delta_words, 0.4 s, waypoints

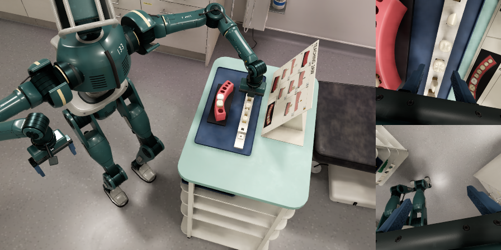R -425 1010 570, 0 100 0, -72 0 -69, 110. L 298 1219 1017, -1 100 0, 97 1 -26, 53. Base. Camera 2122, 1 81 58, 100 -1 0

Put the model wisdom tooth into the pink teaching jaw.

R right 0 L right 2 down 17 tipaway 0 B500500500
